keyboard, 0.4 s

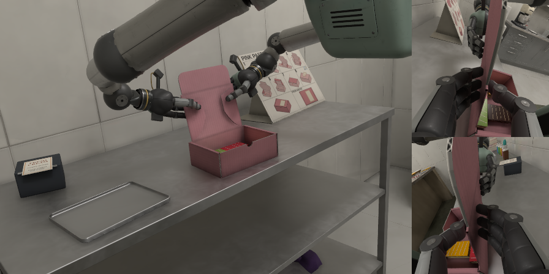R 36 245 1207, -67 33 -66, -62 23 75, 6, tips 0 -23 144, 23 2 146, 0 1 146, -23 1 146. L -65 246 1129, 80 33 50, 59 -26 -76, 4, tips 0 17 144, 23 -4 146, 0 -4 146, -23 -5 146. Base. Camera 1214, -3 29 96, 99 10 0

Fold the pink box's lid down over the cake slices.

R> d10 r1 w5 e3 thumb 0 -2 0 index 0 2 0 middle 0 3 0 ring 0 3 0 L> x4 thumb 0 -1 -1 index 0 1 0 middle 0 2 0 ring 0 3 -1
